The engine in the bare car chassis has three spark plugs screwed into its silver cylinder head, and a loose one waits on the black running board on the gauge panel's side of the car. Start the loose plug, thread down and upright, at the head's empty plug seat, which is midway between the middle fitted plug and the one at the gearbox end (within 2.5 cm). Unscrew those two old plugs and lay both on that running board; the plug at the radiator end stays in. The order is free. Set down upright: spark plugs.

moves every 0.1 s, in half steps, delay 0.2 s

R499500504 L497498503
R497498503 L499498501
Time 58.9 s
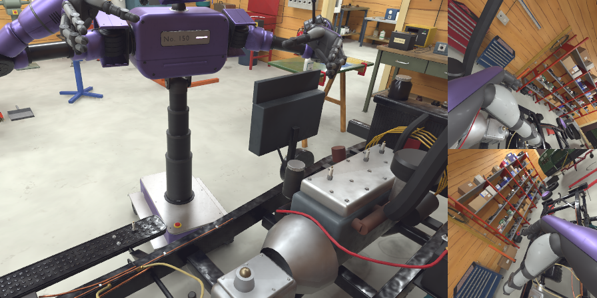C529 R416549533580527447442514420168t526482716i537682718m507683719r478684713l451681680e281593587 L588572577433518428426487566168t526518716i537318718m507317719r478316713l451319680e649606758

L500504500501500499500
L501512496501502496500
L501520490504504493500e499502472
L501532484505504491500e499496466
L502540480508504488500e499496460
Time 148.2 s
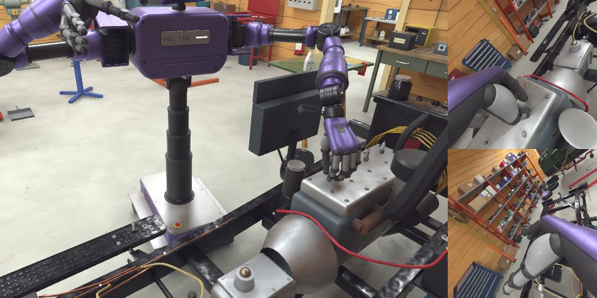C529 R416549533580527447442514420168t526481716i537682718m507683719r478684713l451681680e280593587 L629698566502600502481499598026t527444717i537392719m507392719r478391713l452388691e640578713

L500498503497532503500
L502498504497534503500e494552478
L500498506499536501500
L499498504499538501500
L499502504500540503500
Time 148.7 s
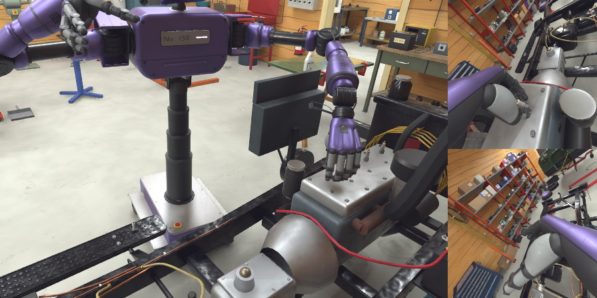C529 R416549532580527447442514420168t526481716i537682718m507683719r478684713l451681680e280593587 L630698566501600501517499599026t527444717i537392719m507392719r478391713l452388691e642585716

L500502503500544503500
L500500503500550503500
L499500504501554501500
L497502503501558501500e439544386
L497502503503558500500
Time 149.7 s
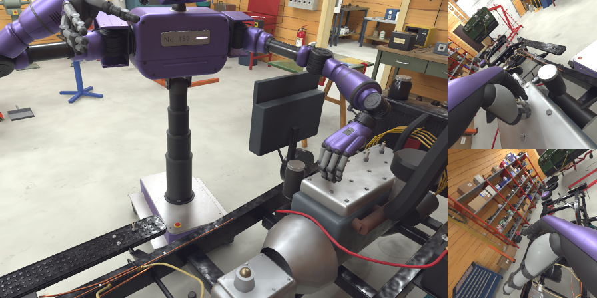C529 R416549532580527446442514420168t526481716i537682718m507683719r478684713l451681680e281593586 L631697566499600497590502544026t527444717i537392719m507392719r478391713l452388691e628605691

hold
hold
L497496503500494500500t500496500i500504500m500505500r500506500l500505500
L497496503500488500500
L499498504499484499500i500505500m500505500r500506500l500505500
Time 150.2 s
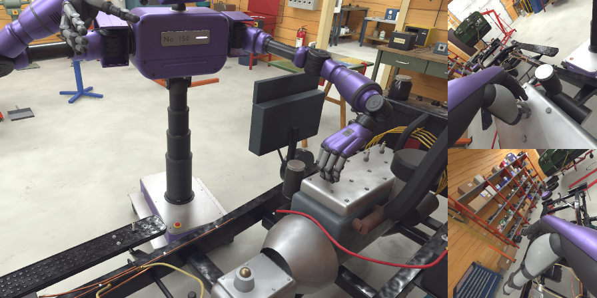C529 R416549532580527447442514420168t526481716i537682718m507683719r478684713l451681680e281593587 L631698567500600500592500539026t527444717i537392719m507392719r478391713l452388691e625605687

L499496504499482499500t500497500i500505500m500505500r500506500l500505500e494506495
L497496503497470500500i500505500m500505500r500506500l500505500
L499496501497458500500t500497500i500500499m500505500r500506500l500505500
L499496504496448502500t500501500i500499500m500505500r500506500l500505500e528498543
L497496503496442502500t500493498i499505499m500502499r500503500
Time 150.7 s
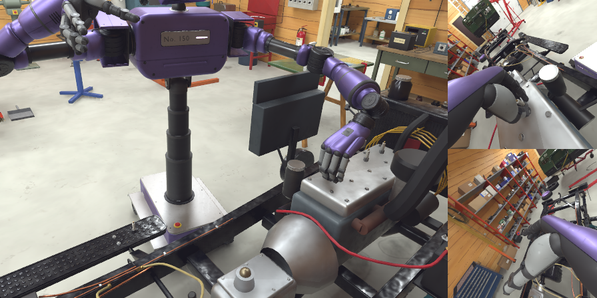C529 R416549532580527447442514420168t526481716i537682718m507683719r478684713l451681680e280593587 L631698566502600501581498558014t526440718i537399720m507400720r478402713l452397691e633602698

L497496503496442502500t501485495i499511497m500504497
L497496503496448502500t502478493i499514496m501505497
L497494503493454502500m501506497e508476515
L497494503494456500500t503479494l500501500
L496494502497460500500m500507497
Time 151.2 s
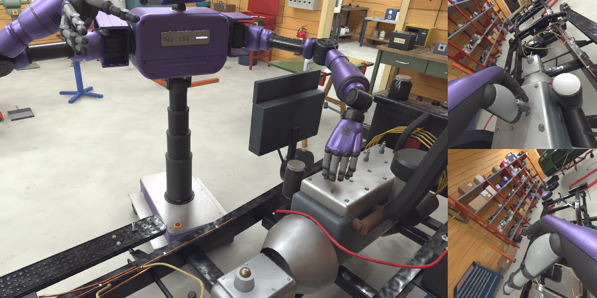C529 R416549533580527447442514420168t526481716i537682718m507683719r478684713l451681680e281593587 L630698566501600502545497589012t526438717i537400719m507401719r478406713l452401691e640595711

L497494500497464500500
L497494500499466499500
L497494500500466497500
L497496500501468499500e480472457
L497496500501468499500
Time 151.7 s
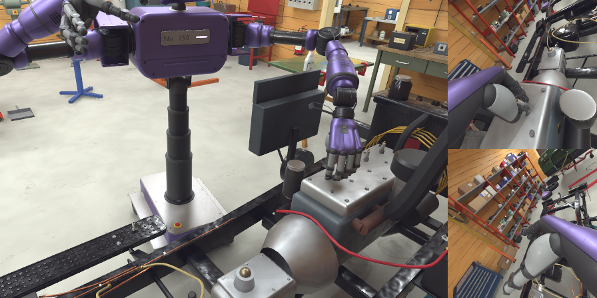C529 R416549533580527447442514420168t526481716i537682718m507683719r478684713l451681680e280593587 L630698566500600500504500600011t525438717i537400720m507401719r478406713l452402691e641580715

L496496499500464497500e487512466
L496496499500460497500e490534466
L497496500501456499500e490544464
L497496497501450499500
L498496496501440499500
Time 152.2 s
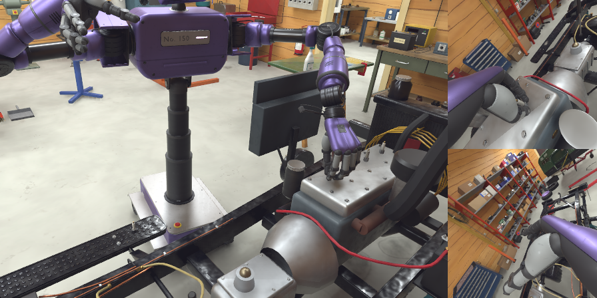C529 R416549533580527447442514420168t526481716i537682718m507683719r478684713l451681680e281593587 L630698566500600500469500595011t525438717i537400720m507401719r478406713l452402691e640580713

L498496496501432499500
L500496497504422498500
L501496496504414498500t505479494e433520375
Re514508488 L501496496506406497500
L501496496506400497500
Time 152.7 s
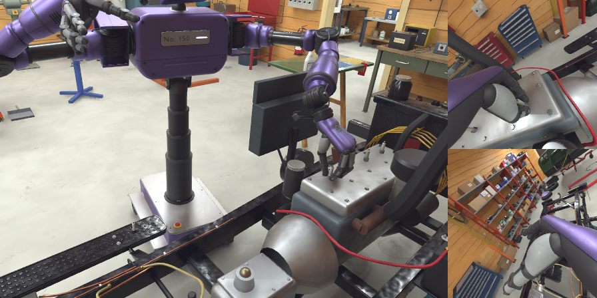C529 R416549533580527446442514420168t526481716i537682718m507683719r478684713l451681680e281593586 L630698565498600499422500563011t525438717i537401720m507401719r478406713l452402691e636583703

L501496496506402497500
L503496497506410497500e389550370
L501496499506420497500e385538380
L501496499506428497500
L501496501504436496500
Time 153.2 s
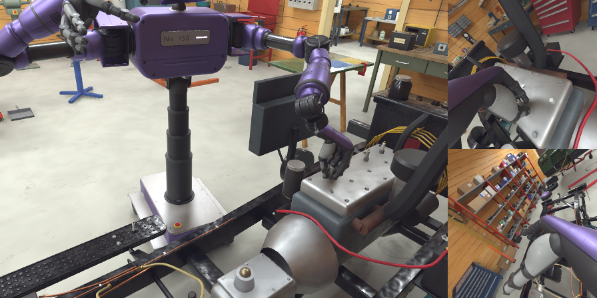C529 R416549533580527446441514420168t526481716i537682718m507683719r478684713l451681680e281593586 L631698565498600498403498477011t525438717i537401719m507401719r478406713l452402691e617588675

L500496506503444497500
L499494507501454496500
L499490507500464497500
L497488509500478497500m501509495
L497488509500492497500
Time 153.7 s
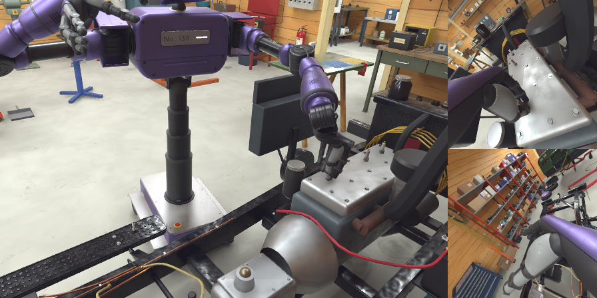C529 R416549532580527446442514420168t526481716i537682718m507683719r478684713l451681680e281593587 L631698564498600501435500424009t527436717i537402719m506400720r478406713l452402691e594598656

hold
hold
L497492509500506500500t502486495i499508497m501507497
L499496507500512500500t500495499i500503499m500502499
L499496504500524500500t500501500i500499500m500499500r500499500l500499500e488500495
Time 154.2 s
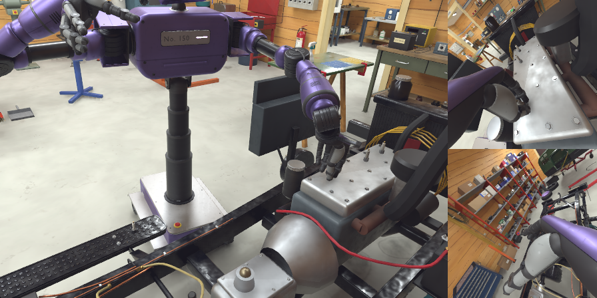C529 R416549532580527447442514420168t526481716i537682718m507683719r478684713l451681680e280593587 L631698564499600501440500420009t527436717i537402719m507400720r478406713l452402691e593598655

L497496503500534500500t500502500i500498500m500497500r500497500l500497500
L499496501499546501500t500503500i500497500m500496500r500496500l500496500
L497498503500556503500t500503500i500496500m500496500r500495500l500495500
L496498504500564503500t499507500i500493500m500495500r500488500l500489500
L493498504500570503500l500489500e550482546
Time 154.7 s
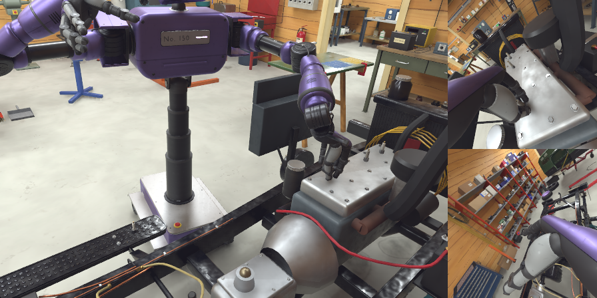C529 R416549532580527447442514420168t526481716i537682718m507683719r478684713l451681680e280593588 L632698564501600500418501443016t527440718i537399719m507396720r478402713l452399691e606591665

L496498504500580503500t499503500e557476559
L496498504502594504500
L495498506502600504500t500499500e571488591
L495496509499602504500e570494598
L495496509497596506500t500499500e561502593
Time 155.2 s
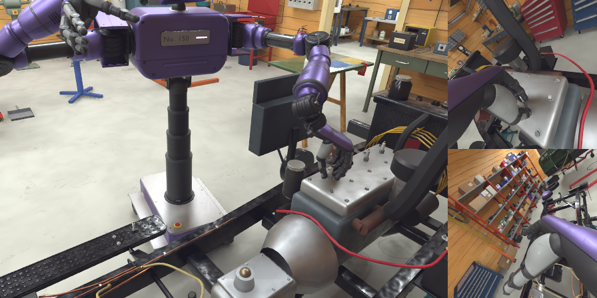C529 R416549532581527447442514419168t526481716i537682718m507683719r478684713l451681680e280593587 L631698564502600502400501508027t526445718i537392719m507392720r478391713l452387691e622583681

L497496509497586506500e547510582
L499496507495576506500e535518562
L502496507495566506500e523514546
L500496508496558504500e511504524
Re525516476 L500494506494548503500
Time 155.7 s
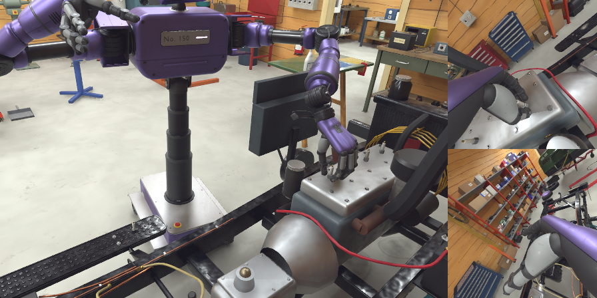C529 R416549533580527447442514420168t526481716i537682718m507683719r478684713l451681680e280593588 L629698565502600503449498586026t526444718i537392719m507392720r478391713l452387691e638579709

L500494503494542503500
L503498506497538503500e498524493
L504498504497536503500
L502498504497534503500
L500496503497532503500
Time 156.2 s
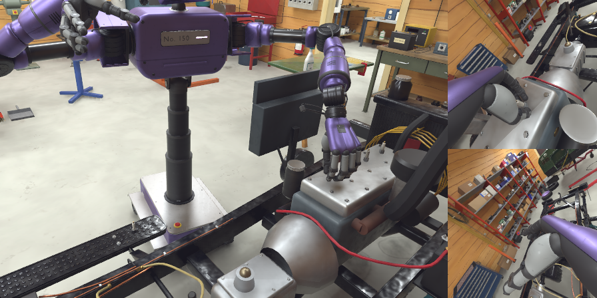C529 R416549532580527447442514420168t526481716i537682718m507683719r478684713l451681680e281593587 L629698566502600502489499599026t526444718i537392719m507392720r478391713l452387691e640579714

L502496504499532501500
L502500504499534501500
L499500504499538501500e487564466
L499500504500542503500
L500498503500546503500
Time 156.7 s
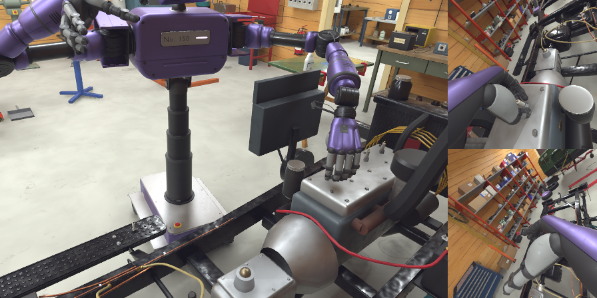C529 R416549533580527447442514420168t526481716i537682718m507683719r478684713l451681680e281594586 L630697566502600500523499597026t526444718i537392719m507392720r478391713l452387691e642588716

L500500503500548503500e465558423
L502502504501554501500
L499500504501558501500
L499500504503558500500
L497502503504552498500
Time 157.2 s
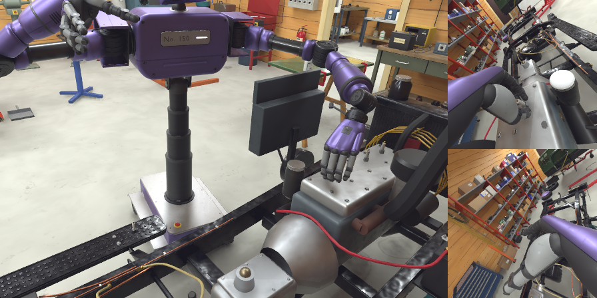C529 R416549533580527447442514420168t526481716i537682718m507683719r478684713l451681680e281593587 L631697566501600499565501576026t526444718i537392719m507392720r478391713l452387691e638600707

L496500504504540498500
L495500506506528497500
L495498506506512497500
hold
hold
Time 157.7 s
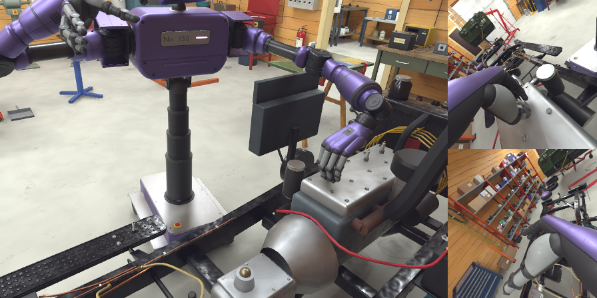C529 R416549533580527446442514420168t526481716i537682718m507683719r478684713l451681680e281593586 L631698567499600498592502539026t526444718i537392719m507392720r478391713l452387691e625605687

hold
L499498504501494499500t500495500i500505500m500506499r500506500l500505500e467504459
L499498504500490500500
L499496504500486500500i500505500m500506500r500506499l500505500
L499496504499480499500t500501500i500505500m500505500r500506499l500505500
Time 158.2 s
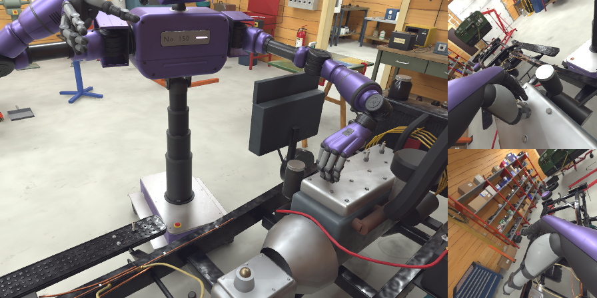C529 R416549532580527447442514420168t526481716i537682718m507683719r478684713l451681680e281593587 L631698567500600500591500542021t527442718i537395720m507395719r478394713l452390691e626604688

L497498503499470499500t500501500i500501500m500505500r500506500l500505500
L497496503497458500500m500505500l500505500
L499496504496448502500t500496499i500503499m501501500r500504500l500506500e529498548
L499494504494442503500t501487497i500508498m501502499
L500494503496444502500t502480494i499512496m501504497
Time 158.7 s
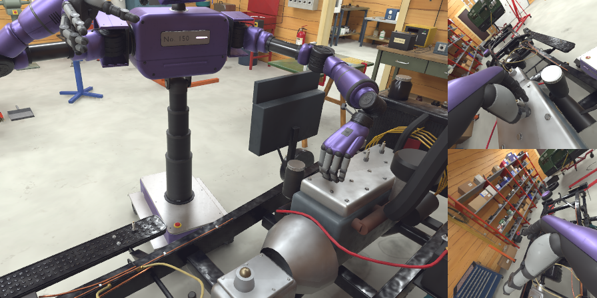C529 R416549532580527447442514420168t526481716i537682718m507683719r478684713l451681680e281593587 L630698566502600502579497562016t526441718i537398720m506401720r478402713l452397691e633602698

L497494503496448502500t502479493i499512496m500507496e512480528
L497494503494452500500t502479494i499512496m500509496r500501500l500501500
L497492500494456500500t503480494
L497494500496460502500i499512496r500501500
L497494500497464500500
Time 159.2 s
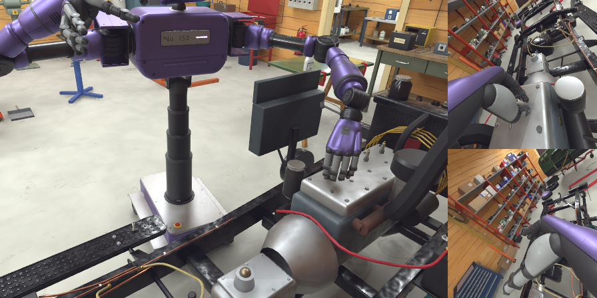C529 R416549533580527447442514420168t526481716i537682718m507683719r478684713l451681680e280593587 L630698566501600501533499594011t526437717i537401719m507400719r478405713l452402691e641590715

L497494500499466499500e488466469
L497494500500468497500
L497494500501468499500
L497494500501466499500
L497494500501464499500e487512466
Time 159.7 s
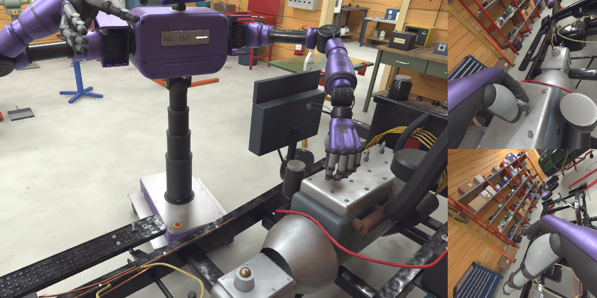C529 R416549533580527447442514420168t526481716i537682718m507683719r478684713l451681680e281593586 L630698566500600500501500600010t526437717i537401719m507400719r478406713l452402691e641580715

L497496500500460497500
L497496500501454499500e489540462
L499496499501448499500
L499496499501440499500
L500494497503434497500
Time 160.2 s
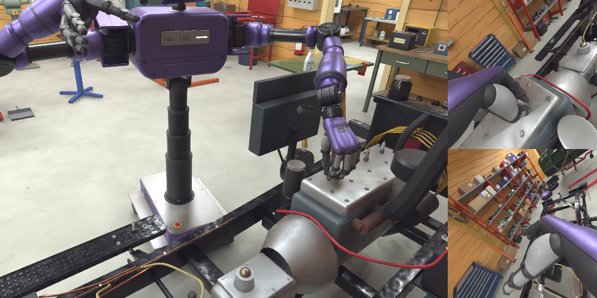C529 R416549533580527447442514420168t526481716i537682718m507683719r478684713l451681680e281594586 L630698566499600500459500591010t526437717i537401719m507401719r478406713l452402691e640581712

L500496497504424498500
L501496496504414498500e433518378
L501496496506404497500
L501496496506400497500e400534352
L503496497507404498500t505479494
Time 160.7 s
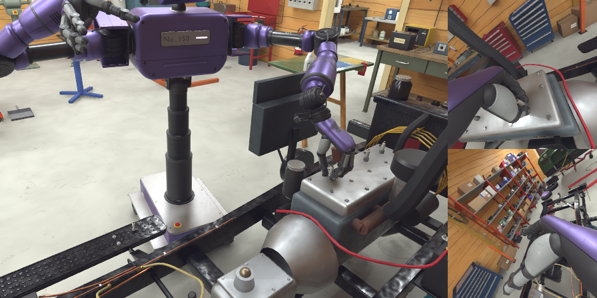C529 R416549533580527446442514420168t526481716i537682718m507683719r478684713l451681680e281593587 L630698565498600498408499540010t525438717i537402719m507401719r478406713l452402691e629583692

L501496499507412498500e389544370
L500496500506420497500e387544381
L500496500506428497500
L500494503506436497500
L499494504503444497500
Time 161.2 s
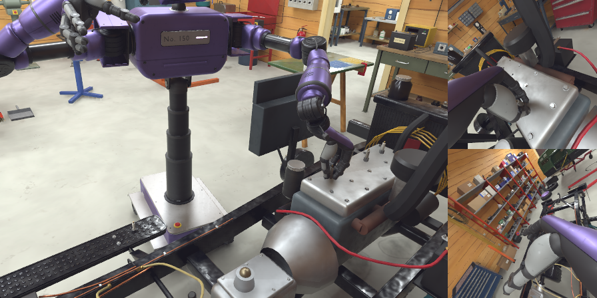C529 R416549532580527446441514420168t526481716i537682718m507683719r478684713l451681680e281593586 L631698564498600499410498456009t526437717i537403719m506400720r478406713l452402691e608591667

L497492506501454496500
L499488507500466497500
L497488509501478499500
hold
Lm501510495
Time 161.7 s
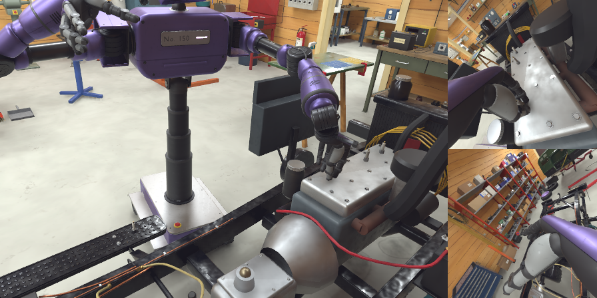C529 R416549532580527446442514420168t526481716i537682718m507683719r478684713l451681680e281593586 L631698564499600500437499422009t527436717i537403719m506399720r478406713l452402691e594598656

L496488510
hold
L497488509500500500500
L497490509500502500500t501491497i499505498m501505497
L499494507500508500500t500501500i500501500m500501500e461512480
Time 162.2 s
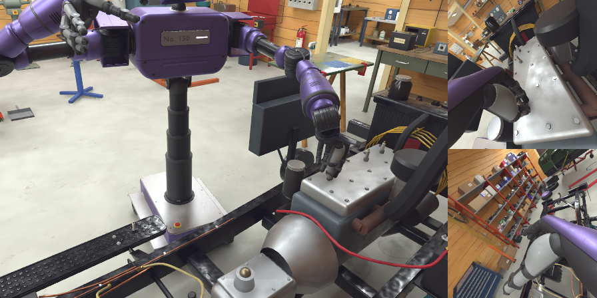C529 R416549532580527447442514420168t526481716i537682718m507683719r478684713l451681680e281593587 L631698564500600501440500420009t527436717i537403719m506400720r478406713l452402691e592598655

L497496506500518500500t500502500i500499500m500498500r500498500l500498500
L497496503500530503500t500502500i500497500m500497500r500497500l500497500
L497500503500540503500t500503500i500496500m500496500r500495500l500495500
L497500503500550503500t500506500i500492500m500493500r500489500l500489500
L494498503500560503500m500495499r500488500l500489500e539484531
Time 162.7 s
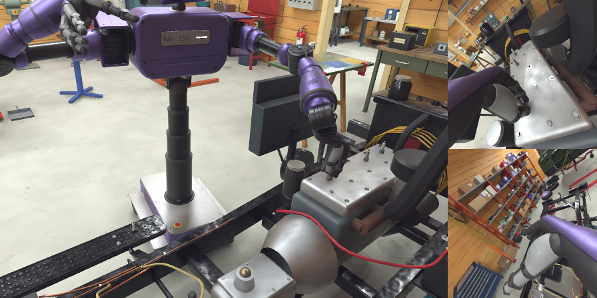C529 R416549533580527447442514420168t526481716i537682718m507683719r478684713l451681680e280593587 L632697564501600500430500428013t527439717i537401719m506397720r478404713l452401691e598595658

L493496504500568503500t500503500
L493496504500574503500t499501500
L495496506500586503500l500499500e563482567
L497496506500596503500m501501500e570478584
L496496507499602504500
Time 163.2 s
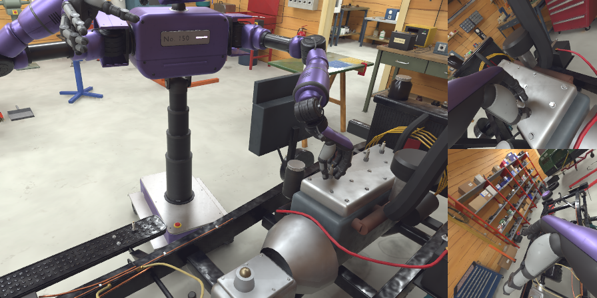C529 R416549533581527447442514419168t526481716i537682718m507683719r478684713l451681680e280593587 L631698564501600501401501489026t527444717i537393719m506391719r478391713l452388691e619584678

L495496509499600504500e566498597
L497496509497590506500e551502586
L497494509497580506500e539512569
L500496508496570504500e529518554
L502496507495562506500e517506535
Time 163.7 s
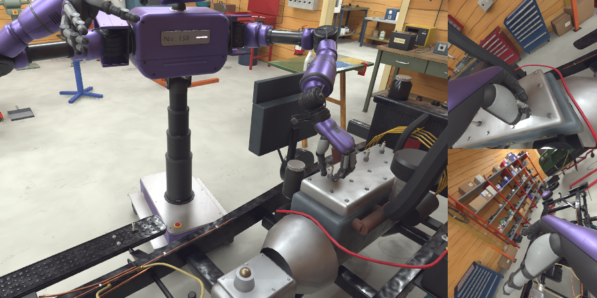C529 R416549533581527447442514419168t526481716i537682718m507683719r478684713l451681680e280593587 L630698565502600503426500568026t526445717i537393719m507392719r478391713l452388691e634579700

L502496507495554506500
L502492504494546503500
L502496504496540502500e500520497
L502496504497536503500
L502496504497534503500
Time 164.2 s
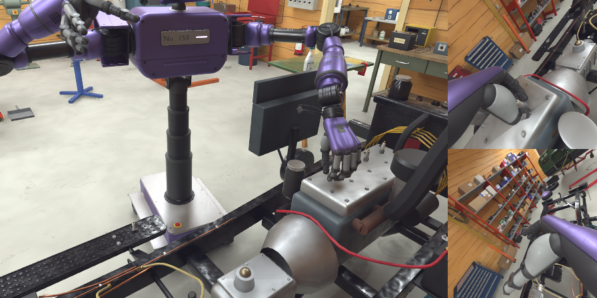C529 R416549533580527447442514420168t526481716i537682718m507683719r478684713l451681680e280593587 L629698566502600502482499598026t526445717i537393719m507392719r478391713l452388691e640578714

L502496504497532503500
L502498504499532501500
L502498504499534501500
L500498503499536504500
L502498504500538503500
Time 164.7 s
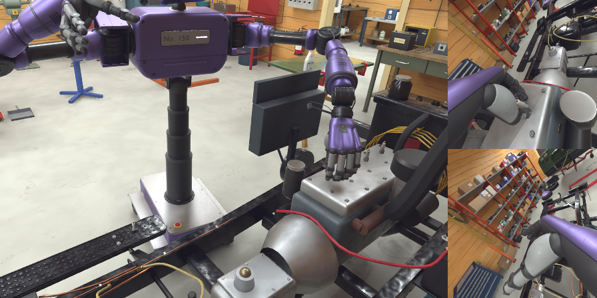C529 R416549533580527447442514420168t526481716i537682718m507683719r478684713l451681680e281593587 L630698566502600501513499599026t526445717i537393719m507392719r478391713l452388691e641584716

L502498504500544503500e477562448
L499500504500548503500
L499500504501552501500
L500498503501556501500e445546397
L500498503503558500500
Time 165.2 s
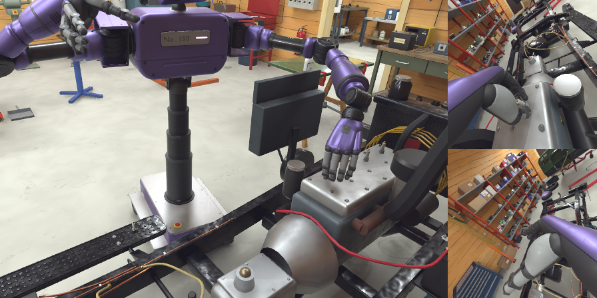C529 R416549532580527447442514420168t526481716i537682718m507683719r478684713l451681680e281594586 L630698566501600499557500582026t526445717i537393719m507392719r478391713l452388691e639599709

L499498504503556500500
L496500504504546498500
L496500504504534498500
L495500506506520497500
L495498506506506497500
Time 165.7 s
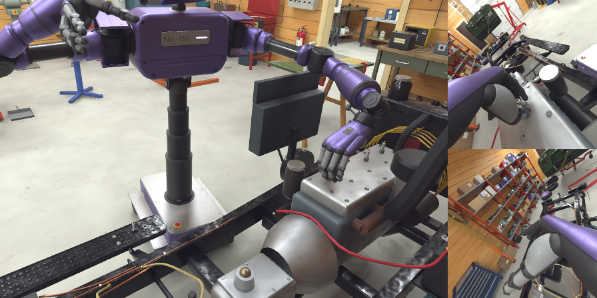C529 R416549532580527447442514420168t526481716i537682718m507683719r478684713l451681680e281594586 L631697566499600497590502544026t526445717i537393719m507392719r478391713l452388691e627605689

hold
hold
L499498504501494499500t500498500i500502500m500502500r500502500l500503500
L499498504500488500500t500495500i500504500m500505500r500505500l500505500
L499496504500484500500l500505500
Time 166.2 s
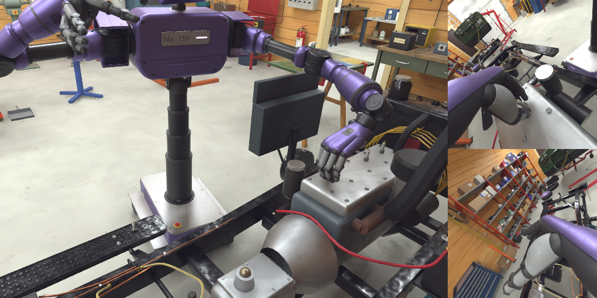C529 R416549533580527447442514420168t526481716i537682718m507683719r478684713l451681680e281593586 L631698567500600500592500539026t526445717i537393719m507392719r478391713l452388691e625604687

L499496504499480499500t500496500i500504500m500505500r500505500l500505500e495504490
L497496503497470500500t500496500i500504500m500505500r500505500l500505500
L497496503497458500500t500501500i500504500m500505500r500505500l500505500
L497496503496448502500i500499500m500505500r500505500l500505500
L497496503496442502500t501494498i499502499m500501499r500504500e527490547
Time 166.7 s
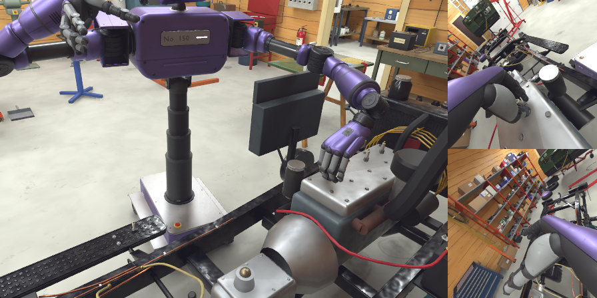C529 R416549532580527447442514420168t526481716i537682718m507683719r478684713l451681680e281593587 L631698566501600501584498555015t526440718i537398719m507399719r478398713l452396691e631602694

L499494504496444502500t502484496i499505498m500502498
L497494503496448502500t502477494i499511497m500504497
L496494502493452502500t502478493i500511496m500506497
L497494500494456500500i500511496m500507497r500501500e501474501
L497494500497460500500t502479493i499511496l500501500
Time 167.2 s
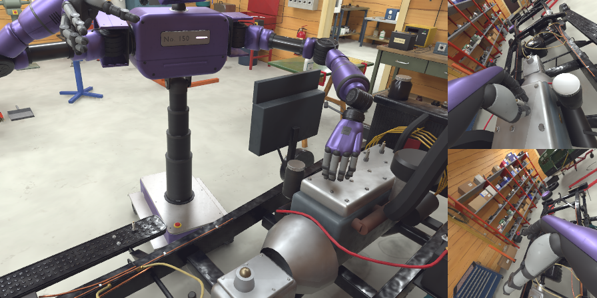C529 R416549533580527447442514420168t526481716i537682718m507683719r478684713l451681680e281593587 L630698566501600502541498591012t526437717i537399719m507400719r478404713l452400691e641593714

L496494499497464500500m500508497
L496494499499466499500
L497494497499468499500e485472464
L497494497500468497500
L496494499501466499500
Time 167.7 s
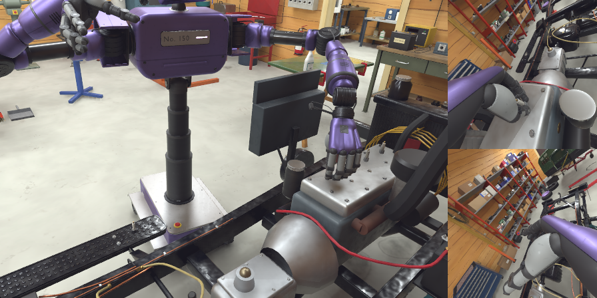C529 R416549533580527447442514420168t526481716i537682718m507683719r478684713l451681680e281593587 L630698566500600500504500600011t525437717i537400719m506400719r478404713l452401691e641580715

L496494499501464499500e486510465
Re521516481 L497494497500462497500e486526465
L497496497500456497500e490542464
L497494497501450499500
L500494497501440499500
